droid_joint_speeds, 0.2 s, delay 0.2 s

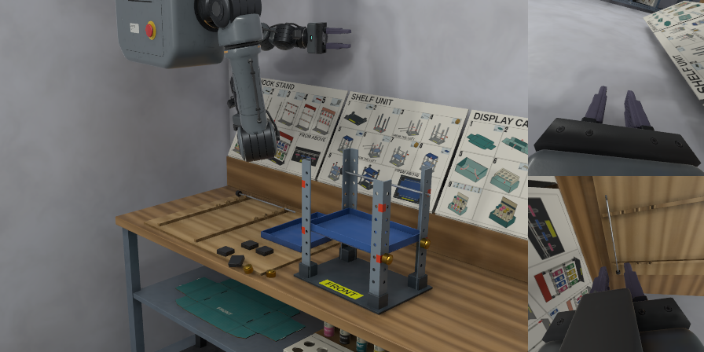R joints 4 9 -58 115 -1 -101 141, 295 42 211, 20 4 -98, -97 -15 -20, 30. L joints 52 35 -61 104 -11 -2 152, 584 -58 536, 48 -88 1, -1 -1 -100, 34. Torso joints 680. Base. Camera -950 -1695 754, 57 77 -28, 80 -60 -1

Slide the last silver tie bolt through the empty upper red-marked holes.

[-0.07, -0.29, 0.37, -0.70, 0.03, 0.32, -0.36, 0.68, 0.00, 0.00, 0.00, 0.00, 0.00, 0.00, 0.00, 0.64, 0.000, 0.000, 0.000, 0.00]
